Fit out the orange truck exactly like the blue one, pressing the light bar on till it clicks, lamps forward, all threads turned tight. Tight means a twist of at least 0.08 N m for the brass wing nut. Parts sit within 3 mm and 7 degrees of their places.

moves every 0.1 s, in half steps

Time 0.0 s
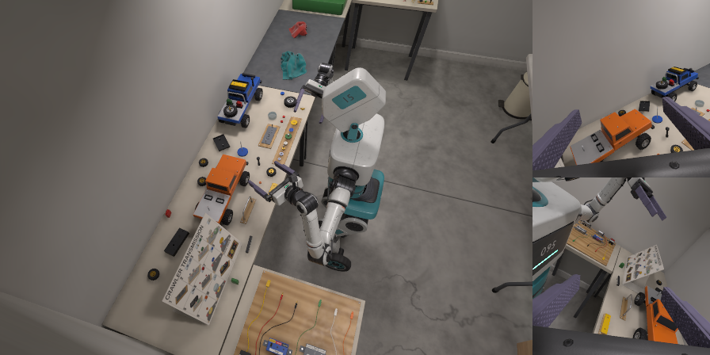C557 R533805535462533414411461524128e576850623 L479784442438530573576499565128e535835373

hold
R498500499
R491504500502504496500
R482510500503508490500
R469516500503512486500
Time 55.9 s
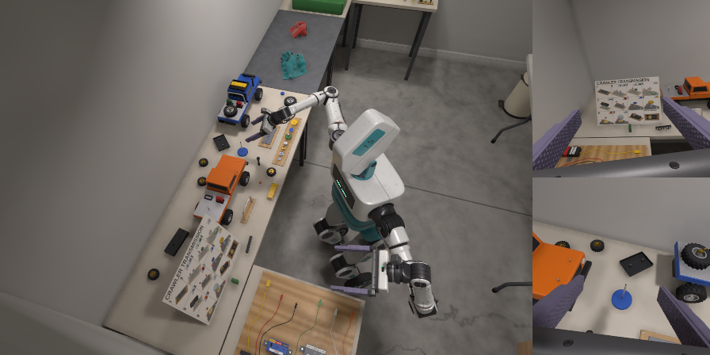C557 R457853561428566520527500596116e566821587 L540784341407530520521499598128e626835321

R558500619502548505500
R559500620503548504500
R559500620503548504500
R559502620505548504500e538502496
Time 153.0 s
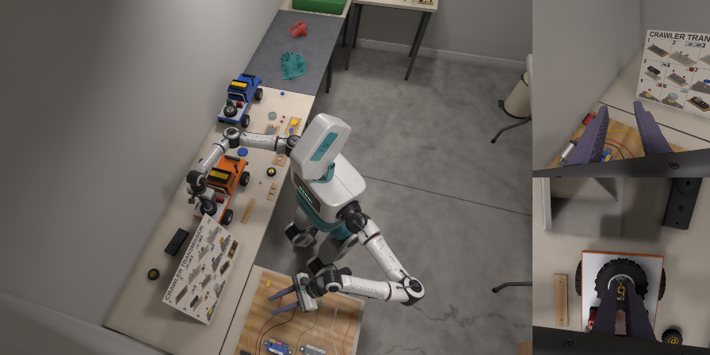C557 R402872452500600500414500551012e439815517 L484831320417553481478500598040e611819329

R498500499500618500500
R498500499499618502500
R500500500499618502500
R500500500500618500500
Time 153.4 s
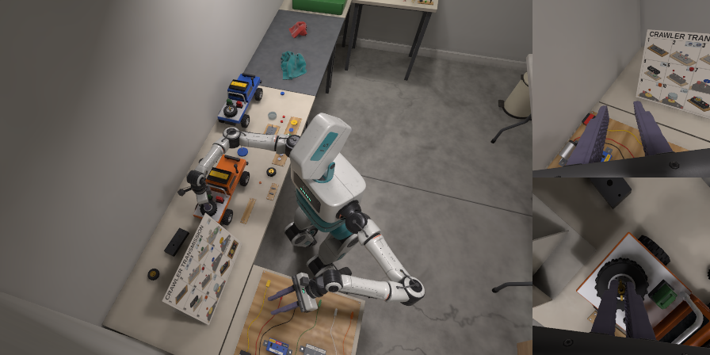C557 R402872452499600500486500599012e439815517 L484831321417553481478500598040e611819329

R500500500500618500500e502494501
R500500500500616500500
R500500500500616500500
R499500502500618500500
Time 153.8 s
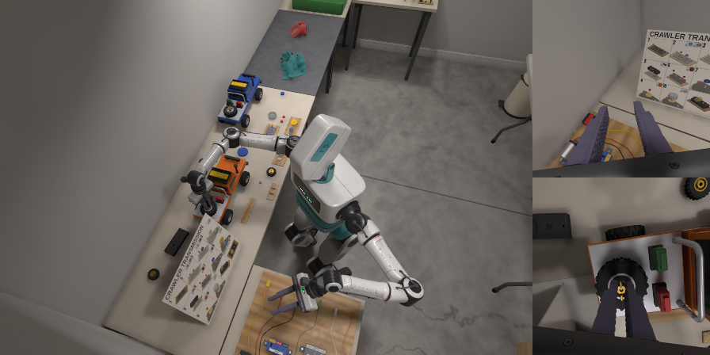C557 R402872452500600500568500573012e439815517 L484831320418553481478500598040e610820329

R500502500500618500526
R500502500500618500500
R500502500500594500500
R499502502500508500500
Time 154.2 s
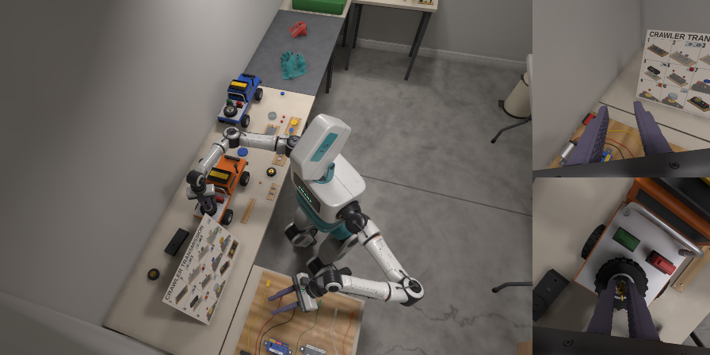C557 R402872452500600500599500510028e439815517 L484831320417553481478500598040e610820329

R500500500500424500500
R500500500500388500500e501494503
R500500500500382500500
R500500500500382500500
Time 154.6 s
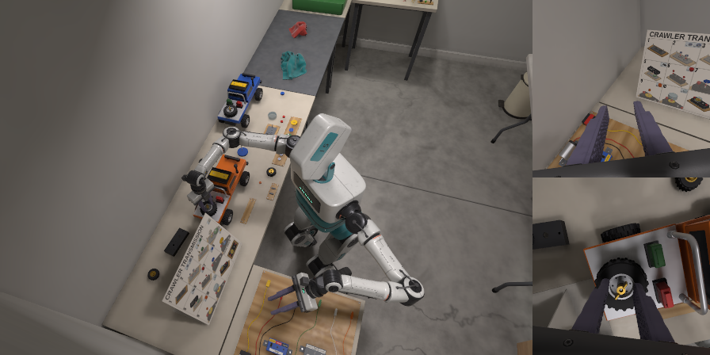C557 R402872452500600500568500573038e439814517 L484831320417553481478500598040e610819329

R500500500500384500500
R500500500500384500500
R500500500500382500500
R500500500500382500500
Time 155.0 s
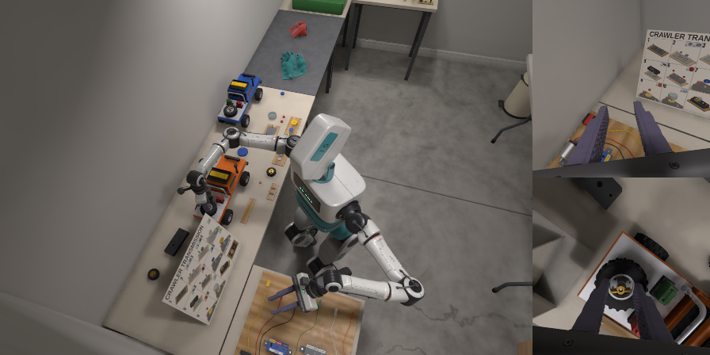C557 R402872452500600500475500597038e439815517 L484831321417553481478500598040e610819329

R498498499499382502500
R500500500499382502500
R500500500500384500462
R500500500500384500500e500496500
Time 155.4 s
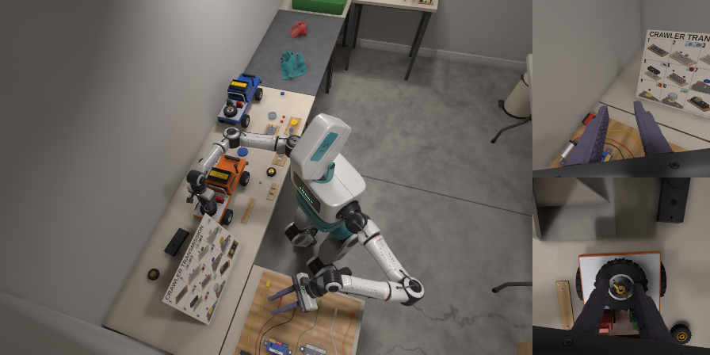C557 R402872452500600499409500541038e439816517 L484831321417553481478500598040e610819329

R501500498500404500500
R500500500500490500500
R500500500500576500500
R500500500500612500500
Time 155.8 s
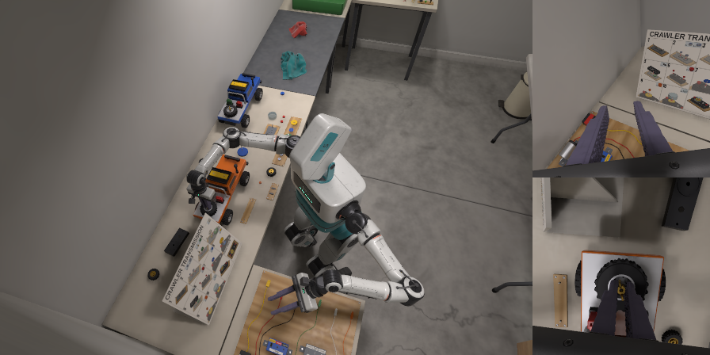C557 R402872452499600500414500550011e439815517 L484831320417553481478500598040e610819329

R500500500500618500500
R500500500500618500500
R500500500500618500500e499496497
R500500500500618500500
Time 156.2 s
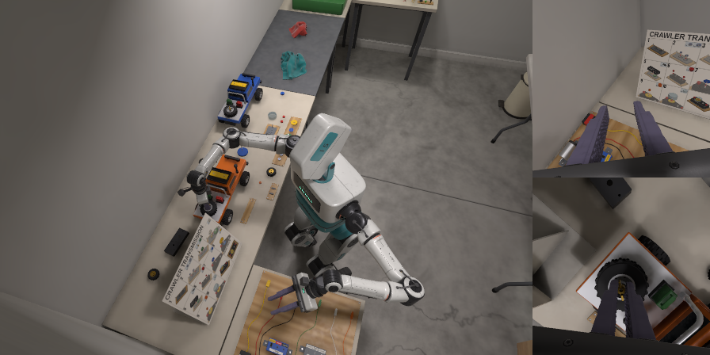C557 R402872452499600500486500599011e439815517 L484831320417553481478500598040e610819329

R500500500500618500500
R500500500500618500500
R500500500500616500500e502492501
R500500500500616500500
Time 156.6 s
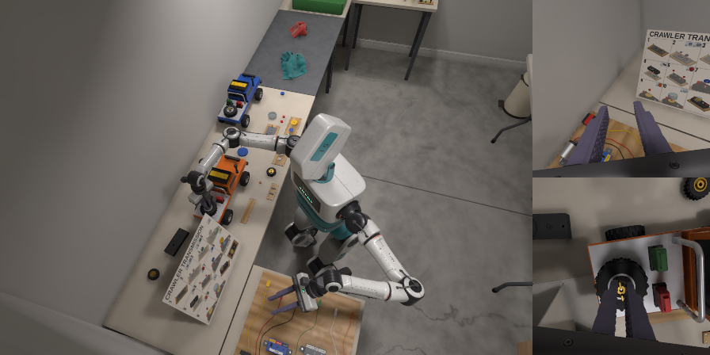C557 R402872452500600501568500573011e439814517 L484831321417553481478500598040e610819329

R500500500500618500527
R500500500498618499500
R500500500500596500500
R500500500500508500500
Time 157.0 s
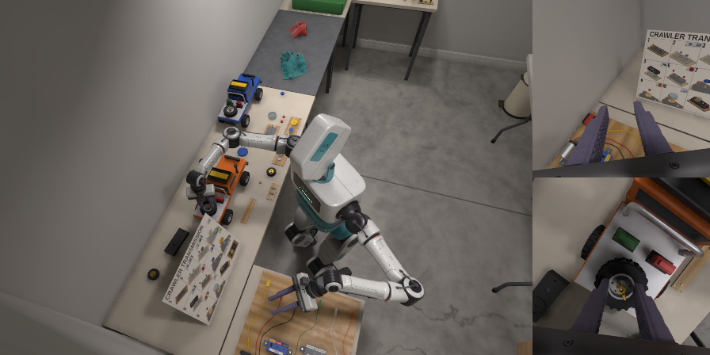C557 R402872452500600501600500510038e439814516 L484831320417553481478500598040e610820329

R500500500500422500500
R499500502500388500500
R500502500500384500500
R500502500500382500500
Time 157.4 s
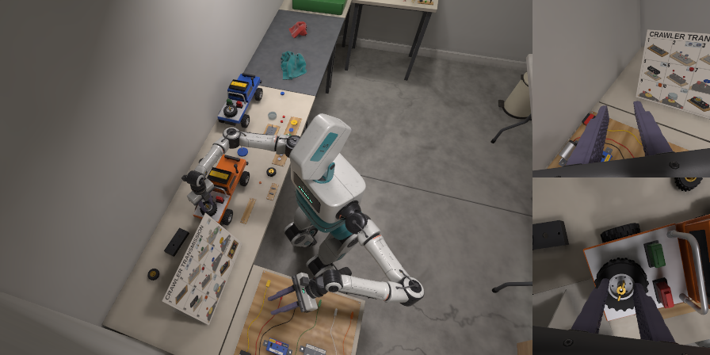C557 R402872452500600501560500580038e439815516 L484831321417553481478500598040e610820329

R500500500500382500500
R500498500500382500500e500494500
R500500500500382500500
R500500500499384502500
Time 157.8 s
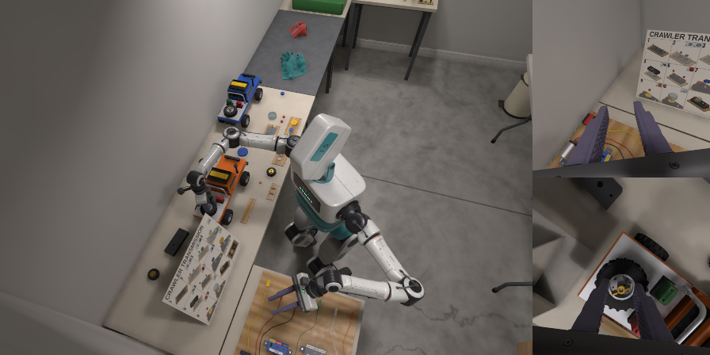C557 R402872452500600500475500597038e439815517 L484831320417553481478500598040e610820329

R500500500500384500500
R500500500500382500500
R501500498500382500462
R500500500500382500500
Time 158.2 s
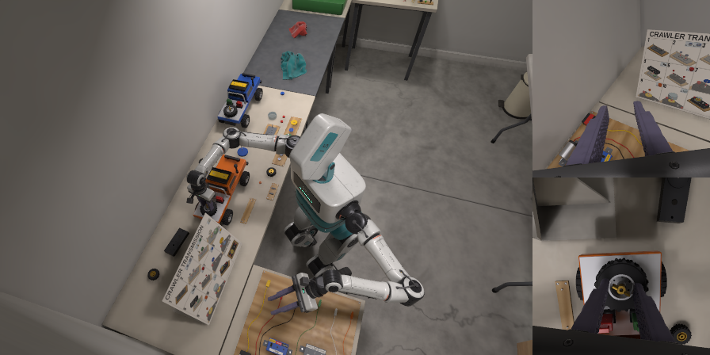C557 R402872452499600500414500551038e439816517 L484831320417553481478500598040e610820329

R500500500500394500500
R500500500500438500500
R500500500500480500500
hold
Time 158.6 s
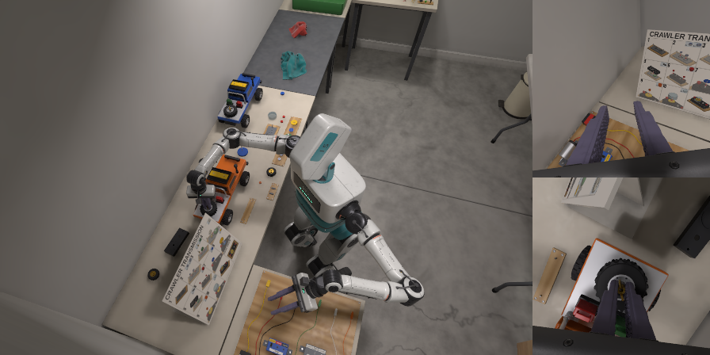C557 R402872452500600499400500502011e439816517 L484831320417553481478500598040e610820329

hold
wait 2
R500500500500550500500
R500500500500600500500e499492497
R500500500500616500500
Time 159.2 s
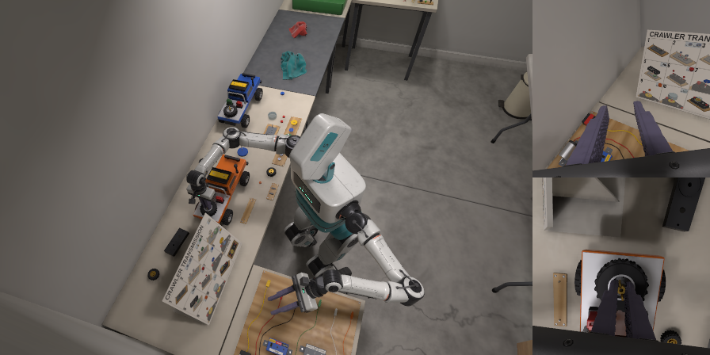C557 R402872452500600500413500549011e439815517 L484831321417553481478500598040e610819329

R500500500500616500500
R500500500500618500500
R500500500500618500500
R500500500500618500500
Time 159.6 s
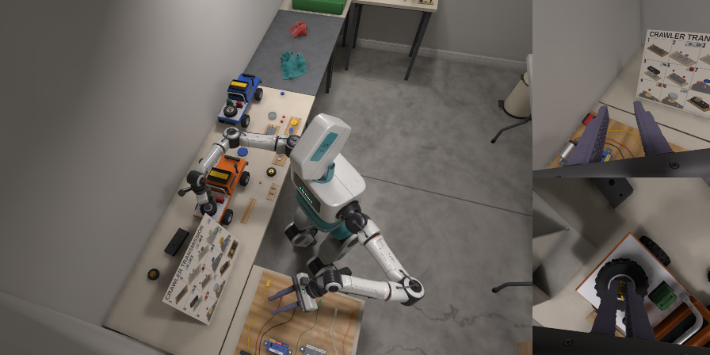C557 R402872452500600500473500596011e439815517 L484831321417553481478500598040e610819329

R500500500500618500500
R500500500500616500500e502492501
R500500500500616500500
R500500500500618500500
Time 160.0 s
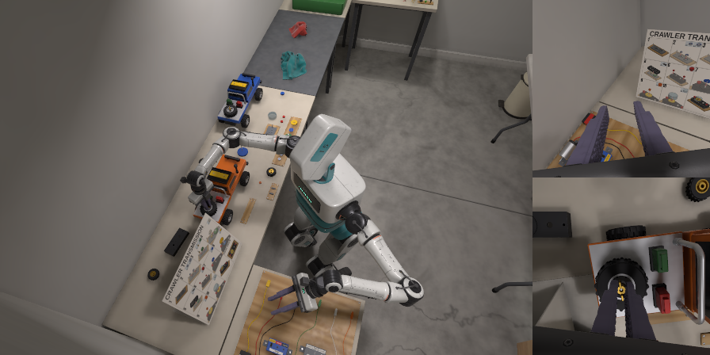C557 R402872452500600501567500574011e439814516 L484831320418553481478500598040e610820329

R500500500500618500527
R500502500500618500500
R500502500500602500500
R500500500500518500500
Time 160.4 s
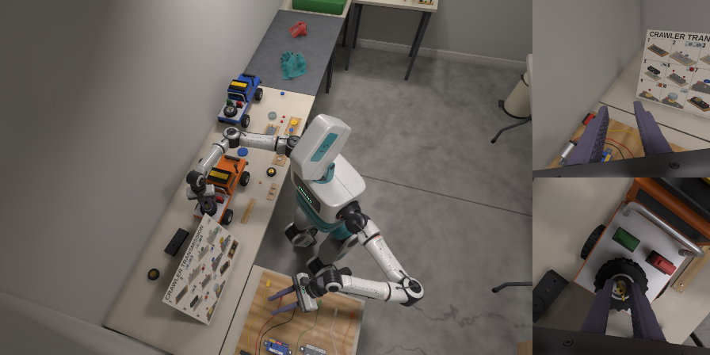C557 R402872452500600501600500509036e439815516 L484831320417553481478500598040e610820329

R500500500500428500500
R500500500500390500500
R499500502500384500500
R499500502500382500500
